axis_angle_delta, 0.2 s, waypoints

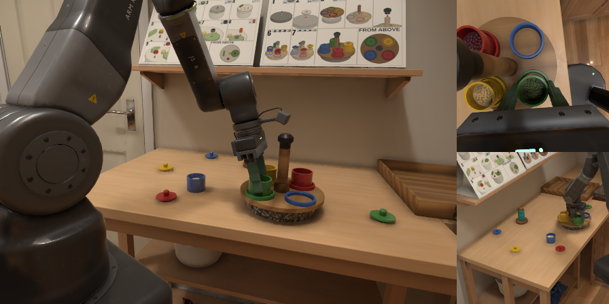R 490 -64 936, 9 -26 -96, -94 -34 0, 54. Base. Camera -36 -376 1168, 76 60 -25, 62 -78 3

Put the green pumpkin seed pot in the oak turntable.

position: 0.0 -0.1 -0.1; rotation: 0.17 -0.98 0.12 0.1; gripper: 6.8
base: 0.0 0.0 0.0
